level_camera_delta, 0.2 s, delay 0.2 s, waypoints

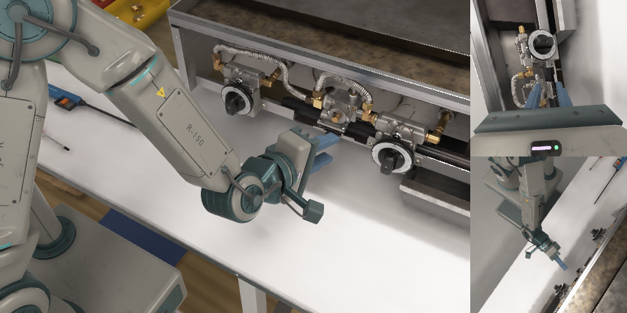R 114 587 541, 69 33 64, -24 95 -23, 30. Camera 1569, -5 74 67, 100 7 0

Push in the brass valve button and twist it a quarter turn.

R494490518526475480500
